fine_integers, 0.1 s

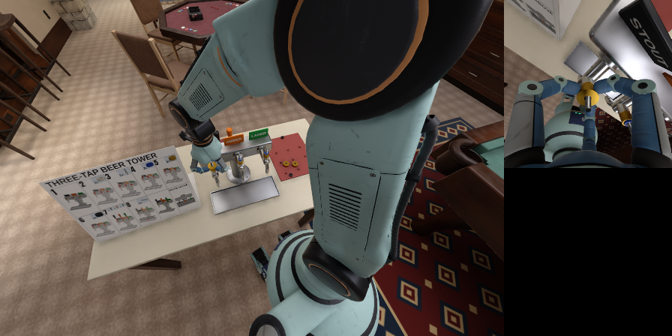R 374 143 234, 0 0 -100, -1 -100 0, 24, tips 0 -21 131, 19 7 131, -15 13 131. Base. Camera 33 177 741, 46 -26 -85, -49 -87 0
37437,14335,23440,-31371,104,51,2409,0,-2058,13144,1857,698,13128,-1523,1252,13124,0,0,0

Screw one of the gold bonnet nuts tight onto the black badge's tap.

37437,14334,23440,-31360,-854,53,859,0,-934,12476,-143,298,11928,-124,-248,11924,3,-4,-1
